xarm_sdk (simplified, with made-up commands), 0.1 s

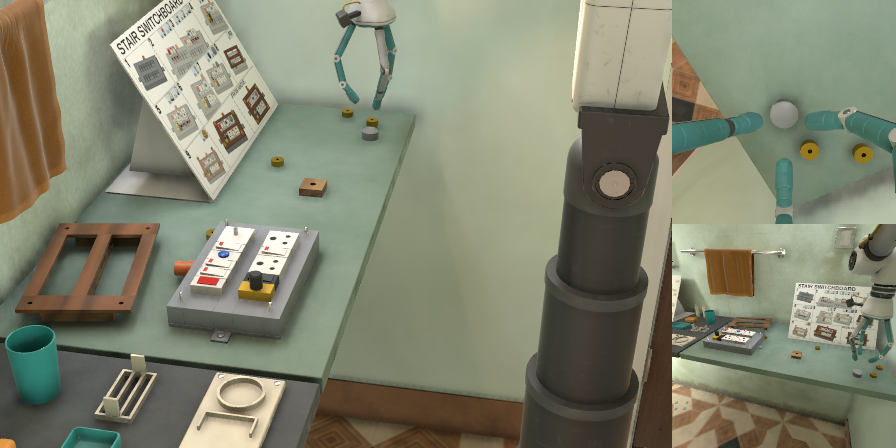R 397 -623 81, 0 1 -100, 54 -84 0, 41, tips 0 -27 199, 23 13 199, -23 13 199. Base. Camera 88 1057 779, 19 -85 -49, -98 -21 -1
arm.set_servo_cartesian([396.5, -623.0, 80.8, -179.8, -0.3, 32.9])
arm.set_gripper_position(198)
arm.move_thumb(0.0, -26.8, 199.4)
arm.move_index(23.2, 13.3, 199.4)
arm.move_middle(-23.1, 13.5, 199.5)
base.move(0.0, 0.0, 0.0)

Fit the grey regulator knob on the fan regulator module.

arm.set_servo_cartesian([396.6, -622.7, 77.0, -179.8, -0.3, 32.9])
arm.set_gripper_position(197)
arm.move_thumb(0.0, -26.9, 199.3)
arm.move_index(22.9, 13.5, 199.6)
arm.move_middle(-23.0, 13.5, 199.4)
base.move(0.0, -0.1, 0.0)
